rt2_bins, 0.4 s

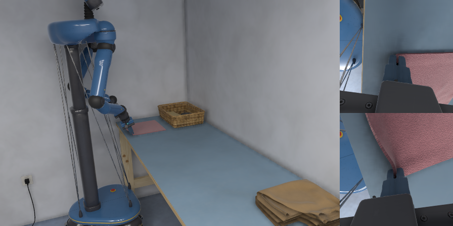R 234 -84 29, 36 24 -90, 93 -14 33, 3. L 249 191 28, 35 -2 -94, 94 -5 35, 3. Base. Camera -343 -2194 788, 38 88 -28, 91 -41 -5

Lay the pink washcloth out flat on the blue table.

0 126 128 132 128 129 128 167 126 129 132 128 127 128 166 128 128 128
